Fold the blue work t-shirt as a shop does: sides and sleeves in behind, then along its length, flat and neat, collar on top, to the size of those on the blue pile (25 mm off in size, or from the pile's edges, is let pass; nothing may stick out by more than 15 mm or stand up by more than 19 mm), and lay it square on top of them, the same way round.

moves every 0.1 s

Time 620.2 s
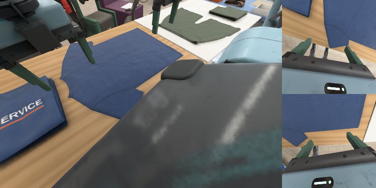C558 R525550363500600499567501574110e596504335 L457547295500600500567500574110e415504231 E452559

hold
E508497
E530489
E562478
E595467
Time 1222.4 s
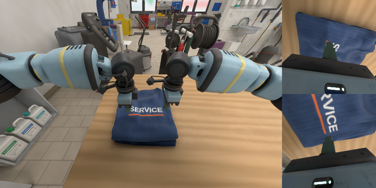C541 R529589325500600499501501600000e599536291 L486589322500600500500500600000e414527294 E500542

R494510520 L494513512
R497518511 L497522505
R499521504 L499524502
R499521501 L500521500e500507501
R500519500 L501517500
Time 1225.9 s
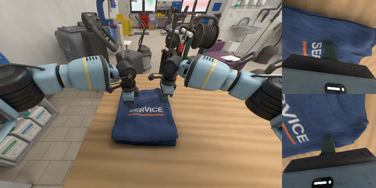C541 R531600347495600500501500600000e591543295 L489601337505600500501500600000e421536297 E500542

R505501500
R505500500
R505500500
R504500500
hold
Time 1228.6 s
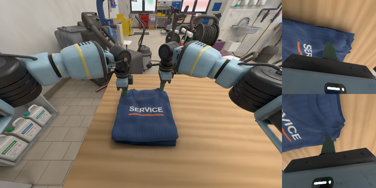C541 R530590360500600500501500600000e577538298 L480591347500600500501500600000e422532297 E500542

R500521503 L500523502
R500519501 L500520501
R500516500 L500517500
R500513499 L500514499
R503508500 L500508500
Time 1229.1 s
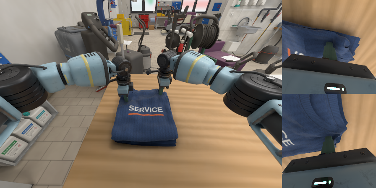C541 R530599361500600500501500600000e576543298 L480601347500600500501500600000e422537297 E500542

R505503500
R506501500 L500502500
R506501500
R507501500
R507501500
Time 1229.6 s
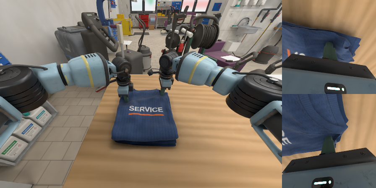C541 R533600361499600500501500600000e579544298 L480601348500600500501500600000e422537297 E500542

hold
hold
hold
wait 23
R500500501 L500501500
R500497501 L500496500
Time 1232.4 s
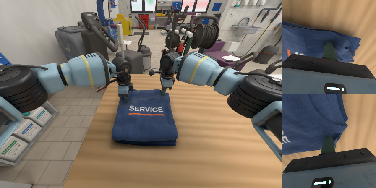C541 R534600361500600500501500600000e579544298 L480601348500600500501500600000e422537297 E500542

R500494500500500499500 L500490500
R500492500 L499485500
R500490500 L499482500
R500489500 L500482500
R500488500 L500484501
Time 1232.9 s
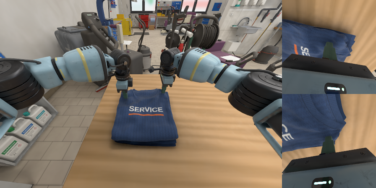C541 R534595361500600500501500600000e579541298 L480593348500600500501500600000e422533297 E500542

R500488500e499490500 L500488502
R500488500 L499493502
R500492500 L499497502
hold
L500500500501499500500
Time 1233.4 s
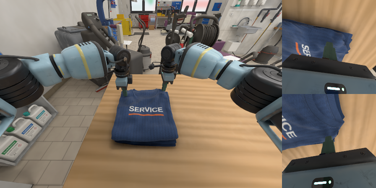C541 R534591361500600500501500600000e579538298 L479590348500600500501500600000e422532297 E500542

hold
L500500500500500500500
hold
hold
R498495500 L498499506501500500536
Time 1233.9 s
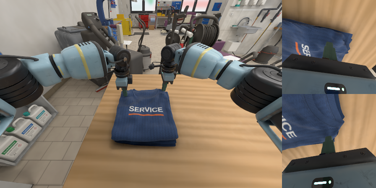C541 R534591361500600500501500600000e579538298 L479590349500600501500499600000e422532297 E500542

R497490501 L496497514502500500500
R495487502 L495498519502500500500
R495488502 L494499521502500500500
R494489501 L494500521502500500500
R494491501 L495499520503500500500
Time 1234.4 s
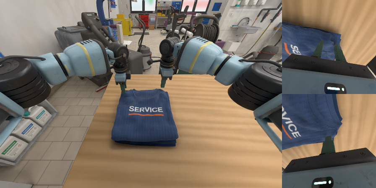C541 R531584362500600500501500600000e576536298 L477589359500600504500496600036e426533297 E500542

R495492502 L496500514
R496493502 L497501509502500500500
L498505504
R499499500 L499510501
L500515500
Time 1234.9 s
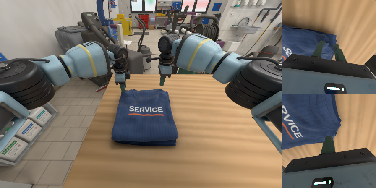C541 R530582362500600500501500600000e573534298 L476592363500600507500493600036e428534298 E500542

L500518500
L500517500
L500514500e500503500
L500509500
hold
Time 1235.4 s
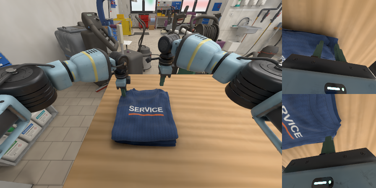C541 R530582362500600500501500600000e573534298 L476599363500600507500493600036e428537298 E500542

hold
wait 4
L500500500500500500494
hold
L500501500500500500494
L500501500500500500494
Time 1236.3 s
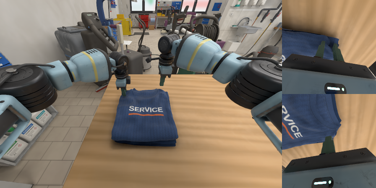C541 R530582362500600500501500600000e573534298 L476599363500600507500493600024e428537298 E500542

L500501500500500500494
L500500501500500500494
L500500501500500500494
L500500500500500500494
L500500500500500500495
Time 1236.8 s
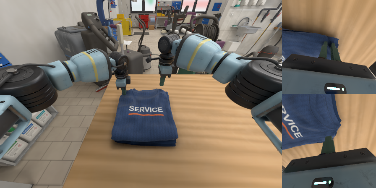C541 R530582362500600500501500600000e573534298 L476599363500600506500494600009e428537298 E500542

L500500500500500500496
L500500500500500500497
hold
L500500500500500500497
hold
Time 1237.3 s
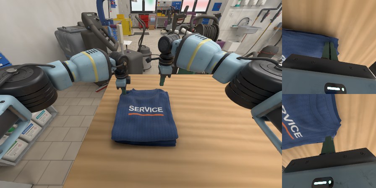C541 R530582362500600500501500600000e573534298 L476599363500600506500494600002e428537298 E500542

hold
L500501500
hold
L499501500500500500504
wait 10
L500499502
L500498503
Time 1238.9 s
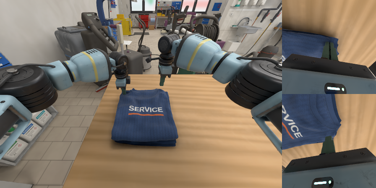C541 R530582362500600500501500600000e573534298 L475599363500600506500494600002e428538298 E500542

L501497503
L501497503
L500497503
L500497503
hold
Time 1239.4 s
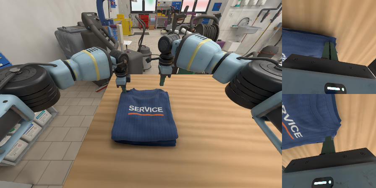C541 R530582362500600500501500600000e573534298 L476597365500600506501494600002e430537298 E500542

hold
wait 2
L499501501501500500500
L499502502502500500500
L499503502502500500500
L500503502502500500500
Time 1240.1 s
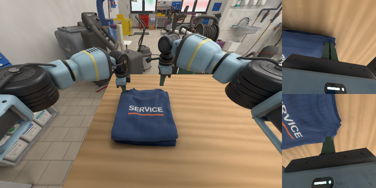C541 R530582362500600500501500600000e573534298 L475598365500600509501491600002e429537298 E500542

L500503501
L500503501502500500500
hold
hold
hold
hold
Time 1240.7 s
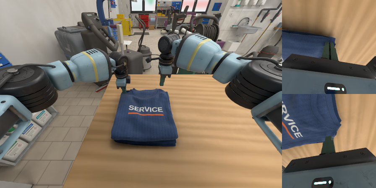C541 R530582362500600500501500600000e573534298 L475599366500599511501489599002e428538298 E500542

L499500509500500500534
L499499515
L501499511
hold
hold
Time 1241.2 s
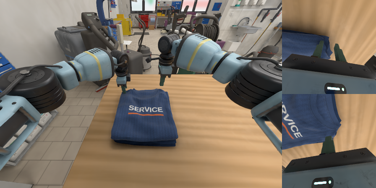C541 R530582362500600500501500600000e573534298 L475598370500599511501489599036e434539299 E500542

hold
hold
L500502501
L500504500
L500505500
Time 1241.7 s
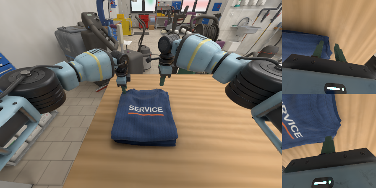C541 R530582362500600500501500600000e573534298 L475599370500599511501489599036e434539299 E500542

L500504500
hold
hold
L500501500
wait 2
R500498499 L500495500
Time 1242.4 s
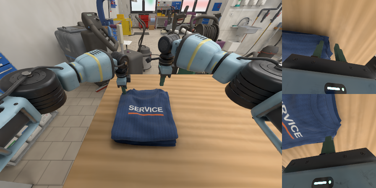C541 R530582362500600500501500600000e573534298 L475600370500599511501489599036e434540299 E500542

R501497498 L500489500
R501496497 L500484500499500501500
R501496496 L501483500
R501495496 L502482500
R501494496 L501482499499500500500
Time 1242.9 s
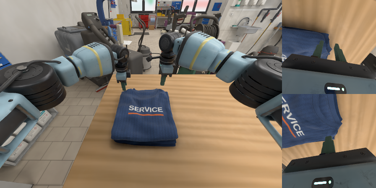C541 R530580360500600500501500600000e575533298 L476591370499600510501490600036e435536299 E500542

R501494496500500501500 L502481497
R501495496 L504483496498500500500
R501497497 L503490497
hold
R500500500
hold
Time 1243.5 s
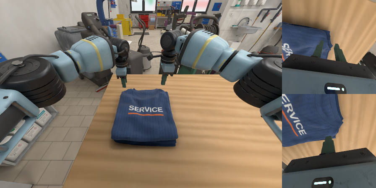C541 R531578359500600500501500600000e578533297 L477586369499600508501492600036e437533298 E500542

R501499500 L500498499500500500494
R501497498 L503492495500500499500
R501494495500500499500 L506485491499500499500
R501493494 L507483489498500500494
R502493495 L508484488498500500500
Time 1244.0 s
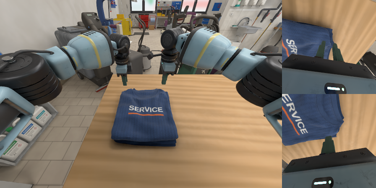C541 R531576357501600500501500600000e579531297 L479581365500600506500494600024e436530298 E500542

R502494495 L509486488498500500494
R501494495 L508487488498500500500
R501494495 L508488488498500500494
R501495496 L507490488498500500500
R501495496 L507492488498500500496
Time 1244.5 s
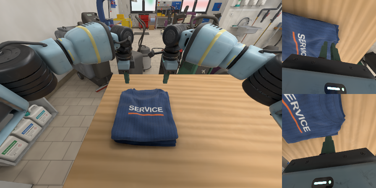C541 R532573355501600500501500600000e581530296 L483574359500600503501497600012e435526297 E500542

R501495497 L507493488498500500500
R501496497e503494498 L507494489498500500497
R500497497 L506495491
L503497495
hold
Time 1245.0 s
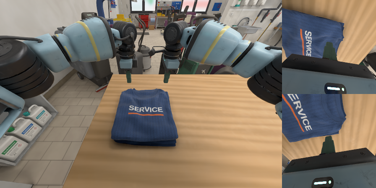C541 R532571353501600500501500600000e583528296 L486571354500600501501499600000e434524297 E500542

hold
hold
R500500493 L501500493
R500500486 L501500486
R501500481 L500499481
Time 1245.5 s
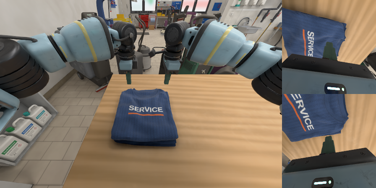C541 R532571350501600500501500600000e585528295 L486571350500600501501499600000e431523296 E500542

R500500478499500501500 L500499478499500499500
R500500476 L500500476
R500500475 L500500476e483493495
R499500475 L501499476
R499499476 L501499477
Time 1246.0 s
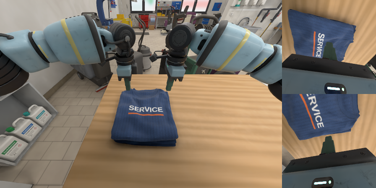C541 R532571336500600500501500600000e594529292 L486571337501600500501500600000e422520294 E500542

R500500480e512497494 L500500480
R500500484 L500500485
R500500491 L500500491
hold
hold
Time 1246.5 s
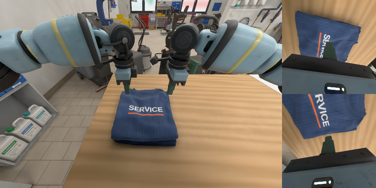C541 R532570331500600500501500600000e598528290 L486570331501600500500500600000e419519293 E500542

hold
hold
R500500491 L500501492
R500501482 L500502482
R500502474 L500502474
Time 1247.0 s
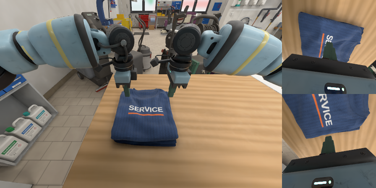C541 R533571326500600500501500600000e600528290 L486571326501600500500500600000e417519292 E500542

R499503470 L500502471
R499503468 L500502469
R499503467e511497493 L499502467500500501500e490494495
R500503467500500500500 L500502467e492493495
R500502469 L500502469e493495496
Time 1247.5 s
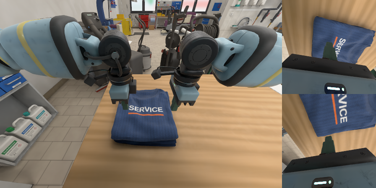C541 R532573308500600500501500600000e606528286 L486572309500600500500500600000e411517290 E500542

R499502474 L500503473e494497497
R499502479 L500502479
R500502488 L500501488
hold
R500500500
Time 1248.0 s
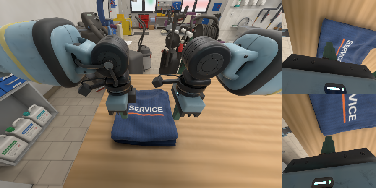C541 R532573301500600500501500600000e608528285 L486573301500600500500500600000e410516289 E500542

hold
R499501499 L499501500
R498505498 L498505498
R496509496 L497510496
R495513496 L497513495
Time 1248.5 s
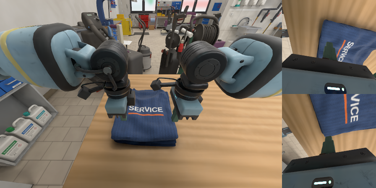C541 R531576300500600500501500600000e607529286 L485576300500600500500500600000e409517289 E500542

R495515496 L496515494
R494517495 L496518494
R494519494 L496520494
R495520495 L497521495501500500500
R496521497 L498522496
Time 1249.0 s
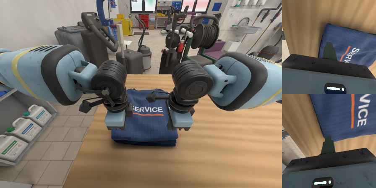C541 R528586297500600500501500600000e605534288 L483586297500600500501500600000e407522290 E500542

R498522498 L498522497e498509502
R499522498 L498523498e499509502
R499521499 L499522499e499509502
R500521499e499509501 L500522499
R500519500 L500520500
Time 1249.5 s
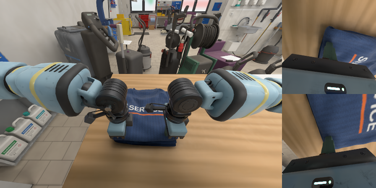C541 R528597297500600500501500600000e605539288 L482598296500600500501500600000e407527291 E500542

R500517501 L501518500
R500516500 L500516500
R500513500 L500513500
R500509499 L499509500
hold
